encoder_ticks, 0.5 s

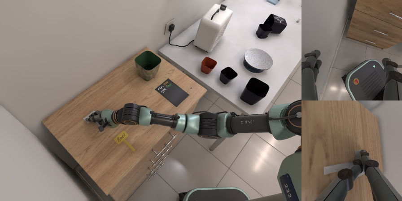R joints 31 17 66 8 -50 32, 738 -421 856, 73 -18 -66, 49 -53 69, 0, tips 0 25 141, 12 26 158, -12 25 156. L joints -36 17 107 57 -45 40, 303 194 669, 44 -52 -73, -57 -79 22, 126, tips 0 75 145, 12 -74 147, -12 -74 147. Torso joints 692. Camera 552 -9 1717, -8 -52 -85, -100 4 6
2401,2245,2804,2142,1479,2416,0,0,25,141,12,26,158,-12,25,156,1635,2246,3262,2702,1540,2504,126,0,75,145,12,-74,147,-12,-74,147,692

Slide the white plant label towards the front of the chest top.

2169,2366,3099,2198,1392,2549,0,0,33,135,12,21,156,-12,16,156,1636,2245,3262,2700,1539,2505,126,0,75,145,12,-74,147,-12,-74,147,691
